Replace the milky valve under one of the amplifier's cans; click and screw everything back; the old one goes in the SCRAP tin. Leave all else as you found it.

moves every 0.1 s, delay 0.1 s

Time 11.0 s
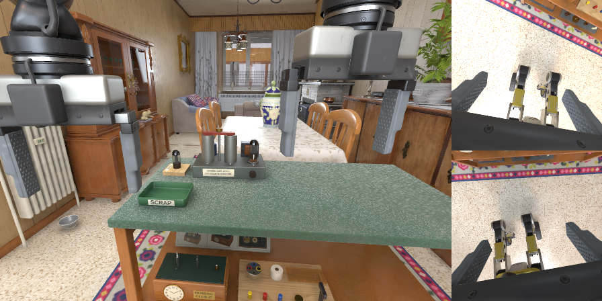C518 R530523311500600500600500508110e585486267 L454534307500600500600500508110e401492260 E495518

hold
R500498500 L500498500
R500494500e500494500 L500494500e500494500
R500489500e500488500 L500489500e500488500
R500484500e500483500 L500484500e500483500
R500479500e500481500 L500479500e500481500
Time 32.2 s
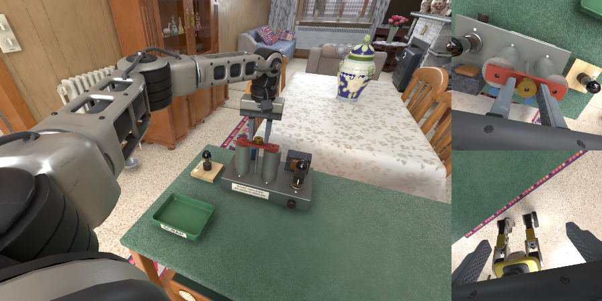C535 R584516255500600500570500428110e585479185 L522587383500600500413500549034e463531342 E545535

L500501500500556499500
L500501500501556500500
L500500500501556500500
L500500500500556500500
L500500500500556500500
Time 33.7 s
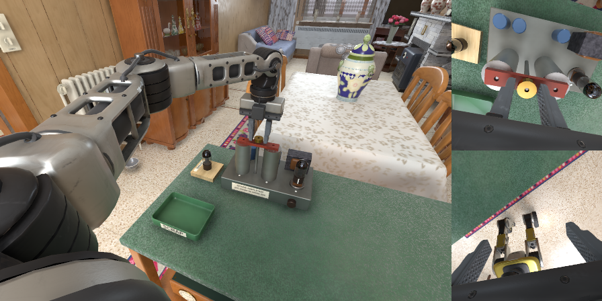C535 R584515255500600500570500428110e584478185 L522587383500600500584500445034e462533342 E545535

hold
L500500500500501500500
hold
L500500500500496500484
L500500500500476501500
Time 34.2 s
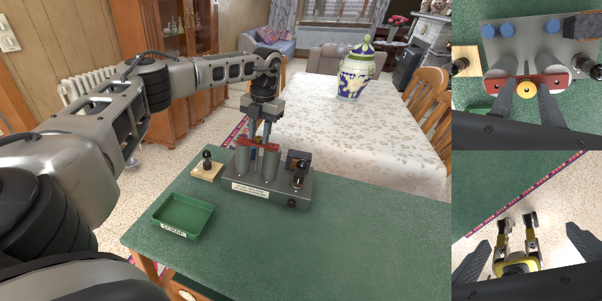C535 R584515255500600500570500428110e584478185 L522587383500600500580500440026e462533342 E545535

L500500500500455501500e500496499
L500500500500446500500
L500500500500444500500
L500499500500444500500
L500499500500444500500
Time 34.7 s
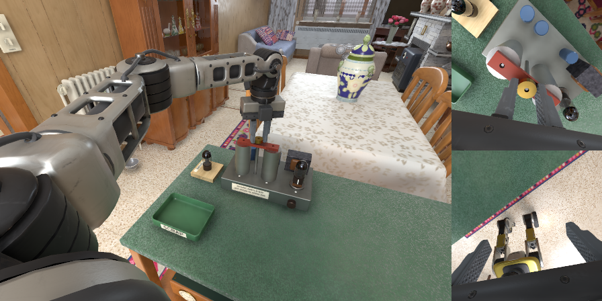C535 R584516255500600500570500428110e585479185 L522588383500600500595500532026e462533342 E545535

L500499500500444500500
L500499500500444500500
L500499500499444500500
L500499500499444500500e502495500
L500499500500444500500
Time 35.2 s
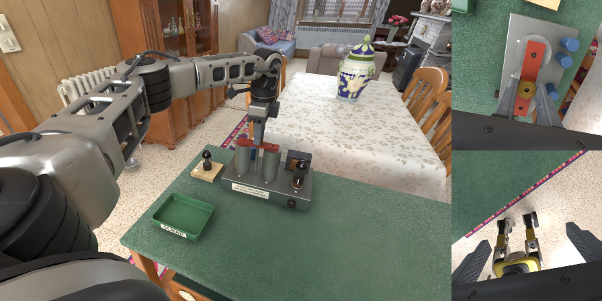C535 R584516255500600500570500428110e584478185 L522588383500600500517500599026e462532342 E545535

L500499500500444500500
L500498500500443500500
L500498500500443500500
L500498500500444500500
L500498500499444500500
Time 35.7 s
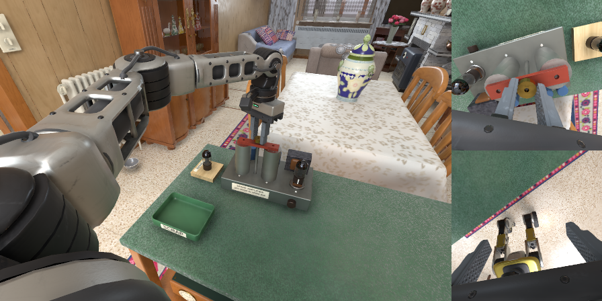C535 R584516255500600500570500428110e584478185 L522588383500600500421500561026e462531342 E545535

L500498500499444500500
L500498500500444500500
L500498500500444500500
L500498500500444500500
L500498500500444500500e501494500
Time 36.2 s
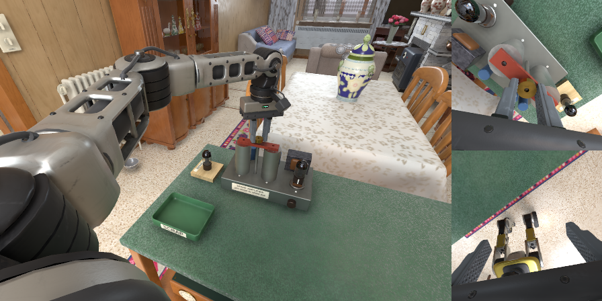C535 R584516255500600500570500428110e584478185 L522587383500600500409500459026e462531342 E545535

L500497500500444500500
L500497500500444501500
L500497500500444500500
L500497500500444500500
L500497500500447500500
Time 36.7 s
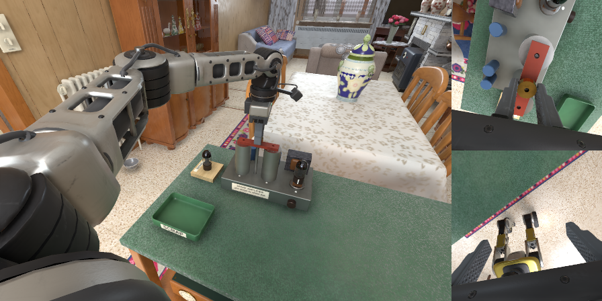C535 R584516255500600500570500428110e584478185 L522588383500600500492500400026e462530342 E545535

L500497500500467500500
hold
hold
L500497500500500500500
L500500500
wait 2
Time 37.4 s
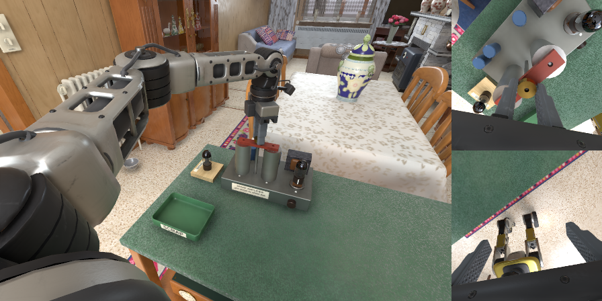C535 R584516255500600500570500428110e584478185 L522588383500600500521500402026e462530342 E545535

hold
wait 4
L500500500500504500510
L500499500500525500508
L500498500500547500500
L500499500500556500500
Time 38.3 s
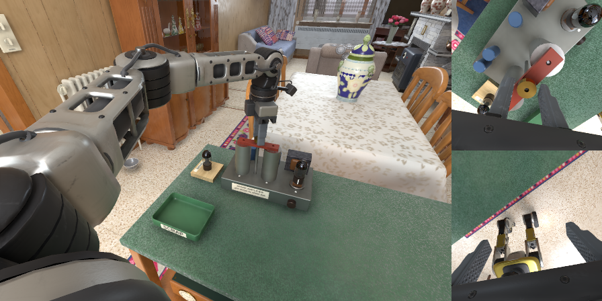C535 R584516255500600500570500428110e584478185 L522587383500600500495500400034e462530342 E545535

L500499500500558500500
L500500500500559500500
L500500500500559500500
L500500500500558500500
L500501500500558500500
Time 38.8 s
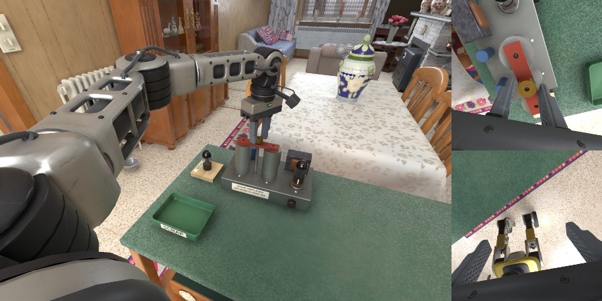C535 R584516255500600500570500428110e584478185 L522587383500600500408500461034e462531342 E545535

L500501500500558500500
L500500500500558500500e499497499
L500500500500559499500
L500500500500559499500
L500500500500558500500
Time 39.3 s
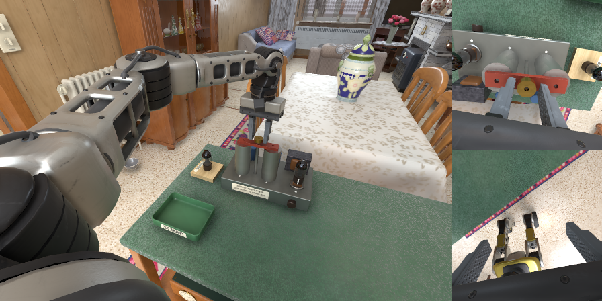C535 R584516255500600500570500428110e584478185 L522587383500600500425500566034e462531342 E545535

L500500500500558500500
L500500500500558500500
L500500500500558500500
L500500500500559499500
L500501500500559499500
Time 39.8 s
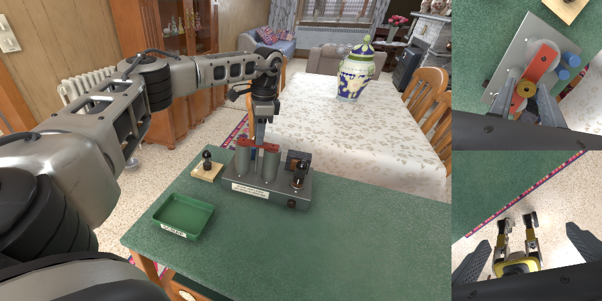C535 R584516255500600500570500428110e584478185 L522587383500600500526500597034e462533342 E545535

L500501500500558500500
L500500500500558500500e500496499
L500500500500558500500
L500499500500559500500
L500500500500559500500
